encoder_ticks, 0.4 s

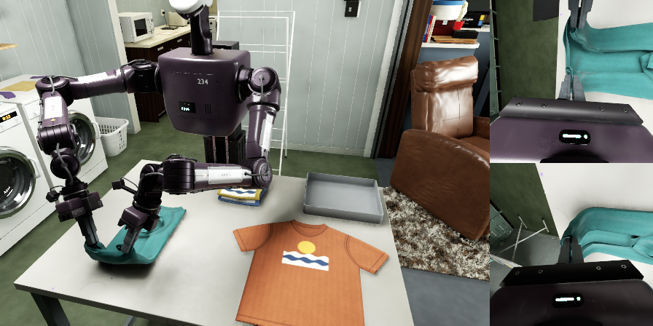R joints 90 46 -99 93 -49 2 40, 597 -121 906, 32 41 -86, -93 -4 -37, 3. L joints 43 7 -27 82 -84 -58 24, 593 -11 907, 39 -34 -86, -92 -5 -40, 4. Torso joints 703. Base. Camera 1074 473 1513, -82 -27 -51, -30 95 -1
3068,2567,919,3104,1486,2065,2505,3,2537,2123,1740,2982,1096,1385,2319,4,703,0,0,2048

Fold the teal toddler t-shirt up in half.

3100,2633,938,3229,1444,2046,2559,5,2691,2285,1483,3123,1090,1603,2601,0,703,0,0,2048
